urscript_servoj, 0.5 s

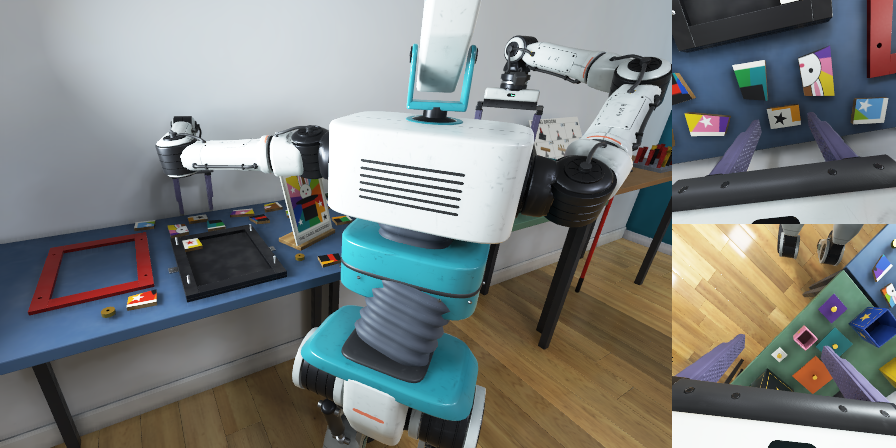R joints 121 20 -99 73 -62 100 -127, 497 -107 1097, 0 0 -100, 0 100 0, 128. L joints 105 111 -98 70 -97 93 -169, 172 748 867, 0 0 -100, -79 61 0, 78. Torso joints 315. Base. Camera -617 -137 1323, 82 39 -42, 44 -90 3
servoj([2.1186, 0.3544, -1.7325, 1.2723, -1.0894, 1.7536, -2.2204]) # right
rq_move(0) # right
servoj([1.8254, 1.9460, -1.7190, 1.2263, -1.6852, 1.6215, -2.9442]) # left
rq_move(99) # left
set_torso([0.315])
set_base([0.000, 0.000, 0.0000])

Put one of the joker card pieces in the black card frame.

servoj([1.8219, 1.9473, -1.7594, 1.2214, -1.6699, 1.5810, -2.9417]) # left
rq_move(121) # left
